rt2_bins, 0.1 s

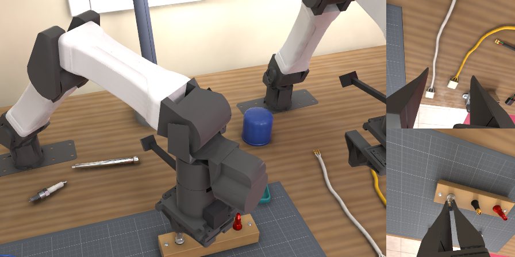R 392 -69 67, -1 -1 -100, -41 91 0, 9. L 396 295 110, 0 2 -100, 5 100 2, 75. Camera 848 -198 647, -74 26 -62, 33 94 -1

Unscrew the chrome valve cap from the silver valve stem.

0 128 127 128 128 128 171 255 128 128 128 128 128 128 0
